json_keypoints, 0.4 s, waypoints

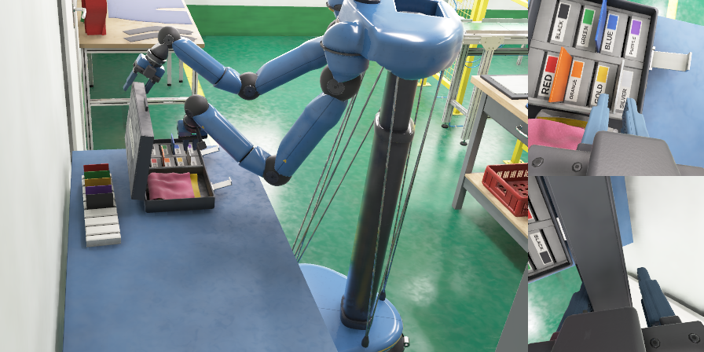R 763 -71 250, 49 19 -85, 80 30 53, 52. L 546 14 113, 18 -46 -87, -93 -37 0, 20. Base. Camera 138 1868 1102, 7 -86 -50, -99 -12 8
{"right": {"points": [703.7, -93.6, 352.3, 734.5, -81.7, 231.5, 791.5, -60.6, 269.4]}, "left": {"points": [524.0, 69.9, 217.4, 527.0, 6.9, 113.4, 564.4, 21.6, 113.3]}, "base": [0.0, 0.0, 0.000]}

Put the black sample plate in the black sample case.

{"right": {"points": [703.5, -93.3, 352.4, 734.4, -81.4, 231.7, 791.3, -60.3, 269.5]}, "left": {"points": [495.0, 212.9, 243.1, 525.8, 157.8, 139.1, 552.9, 187.5, 139.2]}, "base": [0.0, -0.1, 0.000]}
